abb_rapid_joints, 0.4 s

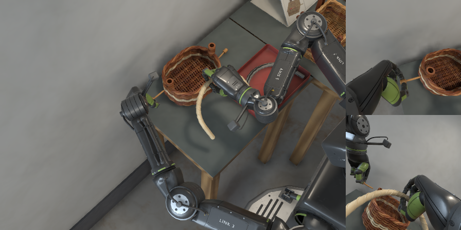R joints 102 29 -98 129 17 -107 101, 513 -93 943, 70 -14 -70, 69 -13 71, 2, tips 17 35 106, 19 58 107, 7 45 63, -10 43 56, -22 42 51. L joints 82 12 -55 49 75 -75 33, 651 23 854, -29 -45 -84, -96 17 23, 2, tips 18 -34 106, 19 -57 108, 6 -45 62, -10 -43 56, -22 -42 51. Torso joints 231. Camera 144 538 2088, 30 -36 -88, -82 -57 -5
T_ROB_R: MoveAbsJ [101.7,29.4,-97.9,128.5,17.3,-107.4,100.8], vmax, fine, tool0;
T_ROB_R: g_MoveTo 1.7;
T_ROB_R: Set_thumb [17.3,34.8,105.6];
T_ROB_R: Set_index [18.7,57.6,107.2];
T_ROB_R: Set_middle [6.7,45.2,62.9];
T_ROB_R: Set_ring [-10.0,43.1,55.7];
T_ROB_R: Set_little [-21.9,42.0,50.6];
T_ROB_L: MoveAbsJ [81.7,11.6,-55.4,48.7,74.8,-75.1,33.1], vmax, fine, tool0;
T_ROB_L: g_MoveTo 1.8;
T_ROB_L: Set_thumb [17.8,-34.1,106.4];
T_ROB_L: Set_index [18.5,-56.6,107.6];
T_ROB_L: Set_middle [6.4,-45.2,62.4];
T_ROB_L: Set_ring [-9.8,-42.9,56.0];
T_ROB_L: Set_little [-21.9,-42.0,50.5];
Set_torso [231.2];

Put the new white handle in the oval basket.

T_ROB_R: MoveAbsJ [107.2,34.7,-107.8,125.5,-5.2,-101.8,101.7], vmax, fine, tool0;
T_ROB_R: g_MoveTo 0.0;
T_ROB_R: Set_thumb [18.9,50.1,96.9];
T_ROB_R: Set_index [21.5,42.6,97.7];
T_ROB_R: Set_middle [6.7,44.5,62.6];
T_ROB_R: Set_ring [-10.1,43.4,55.5];
T_ROB_R: Set_little [-21.2,41.1,51.3];
T_ROB_L: MoveAbsJ [81.8,11.6,-55.4,48.6,74.8,-75.2,33.1], vmax, fine, tool0;
T_ROB_L: g_MoveTo 0.0;
T_ROB_L: Set_thumb [18.6,-39.2,104.3];
T_ROB_L: Set_index [19.4,-52.1,105.5];
T_ROB_L: Set_middle [6.4,-45.3,62.3];
T_ROB_L: Set_ring [-10.0,-42.4,55.8];
T_ROB_L: Set_little [-21.4,-41.6,50.8];
Set_torso [229.7];
